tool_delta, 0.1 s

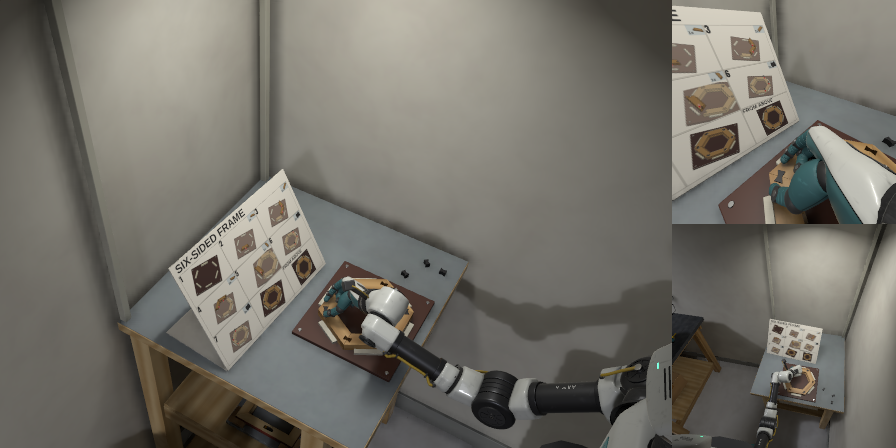R 78 1340 1073, -61 79 2, 1 -2 100, 18, tips 15 23 124, 15 70 126, 7 43 69, -10 40 62, -21 39 56. Base. Camera 1390, 5 70 71, 100 -7 0

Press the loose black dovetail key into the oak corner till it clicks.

R503498495500500500499t500499500i500500500m500500501r500500502l500500503 B500500500
